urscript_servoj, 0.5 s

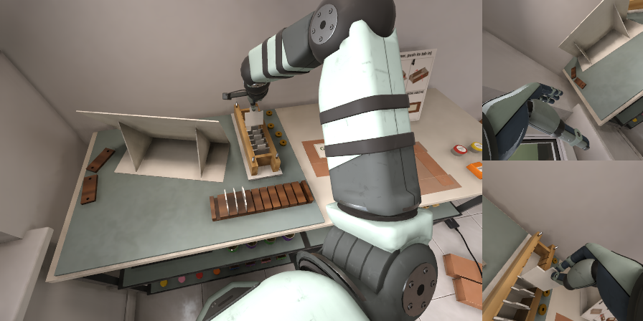R joints 137 16 3 93 30 -3 7, 592 -376 207, 1 -9 -100, 82 -57 6, 0, tips 13 32 104, 14 43 105, 6 38 53, -9 36 47. L joints 162 -11 -64 124 -63 -23 -30, 390 342 351, -1 0 -100, -97 25 1, 81, tips 13 10 103, 18 -89 104, 3 -89 105, -11 -90 102. Torso joints 748. Base. Head -31 53. Camera 118 -38 672, 51 -31 -80, -51 -86 0
servoj([2.3920, 0.2814, 0.0606, 1.6219, 0.5311, -0.0448, 0.1305]) # right
rq_move(255) # right
set_thumb([0.013, 0.032, 0.104]) # right
set_index([0.014, 0.043, 0.105]) # right
set_middle([0.006, 0.038, 0.053]) # right
set_ring([-0.009, 0.036, 0.047]) # right
servoj([2.8316, -0.1848, -1.1129, 2.1641, -1.1064, -0.3953, -0.5190]) # left
rq_move(0) # left
set_thumb([0.013, 0.010, 0.103]) # left
set_index([0.018, -0.089, 0.104]) # left
set_middle([0.003, -0.089, 0.105]) # left
set_ring([-0.011, -0.090, 0.102]) # left
set_torso([0.748])
set_base([0.000, 0.000, 0.0000])
set_head([-0.5404, 0.9288])

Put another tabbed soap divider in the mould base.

servoj([2.2848, 0.3379, 0.0280, 1.4999, 0.3812, -0.0214, -0.0369]) # right
set_thumb([0.015, 0.041, 0.101]) # right
set_index([0.016, 0.034, 0.102]) # right
servoj([2.8323, -0.1852, -1.1138, 2.1652, -1.1064, -0.3959, -0.5200]) # left
set_base([0.000, 0.000, -0.0002])
set_head([-0.5417, 0.9284])
